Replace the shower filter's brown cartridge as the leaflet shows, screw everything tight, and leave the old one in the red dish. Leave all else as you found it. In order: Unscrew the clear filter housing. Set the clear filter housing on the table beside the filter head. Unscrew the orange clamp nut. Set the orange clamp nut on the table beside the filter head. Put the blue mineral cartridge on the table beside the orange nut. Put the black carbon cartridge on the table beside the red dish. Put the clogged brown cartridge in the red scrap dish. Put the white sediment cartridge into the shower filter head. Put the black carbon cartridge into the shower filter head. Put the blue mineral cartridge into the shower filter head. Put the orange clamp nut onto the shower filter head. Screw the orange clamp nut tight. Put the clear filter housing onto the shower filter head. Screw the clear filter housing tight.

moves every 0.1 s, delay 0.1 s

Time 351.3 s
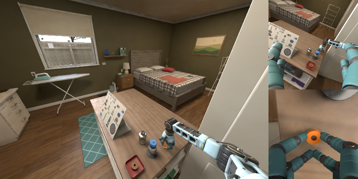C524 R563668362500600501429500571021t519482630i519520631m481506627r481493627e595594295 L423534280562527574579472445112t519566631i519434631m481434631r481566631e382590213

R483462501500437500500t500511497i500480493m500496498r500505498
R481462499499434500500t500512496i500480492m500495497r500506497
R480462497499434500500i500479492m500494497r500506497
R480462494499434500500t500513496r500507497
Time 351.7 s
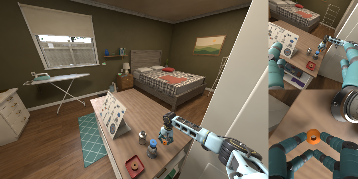C524 R557656363500600500400500506022t519482631i519519631m481506627r481493627e596589298 L423534280562527574579472445112t519566631i519434631m481434631r481566631e382590213

R479463492500433500500r500506497
R479464490500433500500t500512496i500480492m500495498r500505497
R477465488500433500500t500511496i500481493m500496498r500504498
R474471485499434500500t500510497i500482494m500497499r500503499
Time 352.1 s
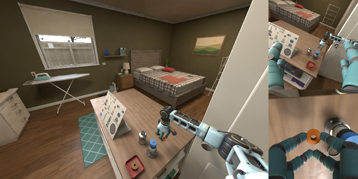C524 R550643361500600500426500433021t519482631i519519631m481506627r481493627e596585300 L423534280562527574579472445112t519566631i519434631m481434631r481566631e382590213

R470479482499434500500i500483494m500498499r500502499
R466490480499434500500
R465499479500433500500t500509497i500484494r500502499
R468505480500437500500m500499499
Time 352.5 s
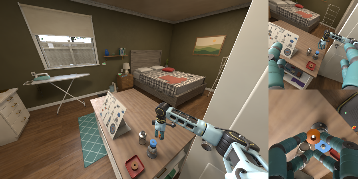C524 R539637355500600500495500400022t519482631i519520631m481506627r481493627e594585302 L423534280562527574579472445112t519566631i519434631m481434631r481566631e382590213

R473507482500444501500r500501499
R481507486500458501500
R490505491500476500500
R496502496500490500500t500510496i499482493m500496499r500504498
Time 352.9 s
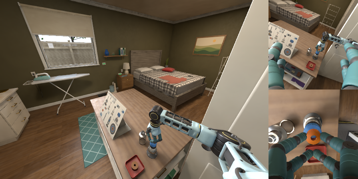C524 R531639350500600500554500416022t519481631i519520631m481507627r481493627e591587303 L423534280562527574579472445112t519566631i519434631m481434631r481566631e382590213

Rt500510497i499483494m500498500r500503499
Rt500506498i499488496m500502501r500498501
Rt500505499i499490497m500504502r500497502
Ri499490497
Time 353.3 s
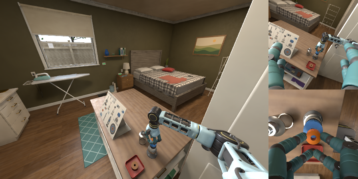C524 R530639349500600500558500419022t519481631i519520631m481508628r481491628e591587303 L423534280562527574579472445112t519566631i519434631m481434631r481566631e382590213

R501502500i499490497
R501505501i499490497
R501507500
R501508500
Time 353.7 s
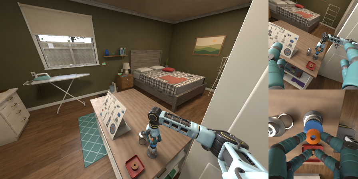C524 R530640350500600500558499419023t519480631i519520631m481510629r481490629e591588303 L423534280562527574579472445112t519566631i519434631m481434631r481566631e382590213

R501508499i499491497m500501500r500498500
R501507499i499491497
Ri499491497
R500502499i499490497
